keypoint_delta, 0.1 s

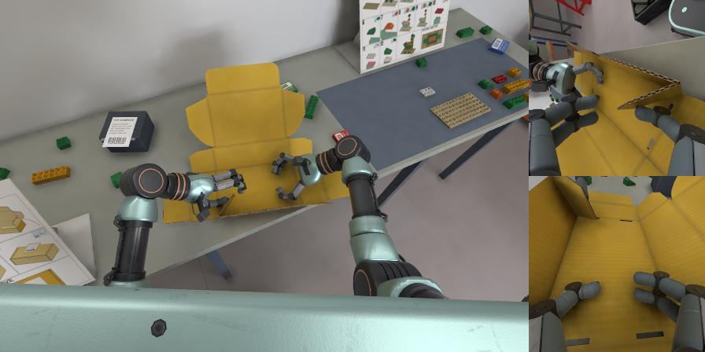R 33 672 372, -79 61 0, -13 -16 98, 40, tips 0 -29 130, 12 28 131, -12 28 131. L -78 611 302, 68 70 24, -66 72 -23, 45, tips 0 31 129, 12 -31 131, -12 -31 131. Base. Head 2 60. Camera 683, 0 86 50, 100 0 0

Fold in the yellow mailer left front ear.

R500517499503502495502501504t500502502i500500500m500502502 L454502497490502525505499495t500501500i500500500m500500500 B500500500
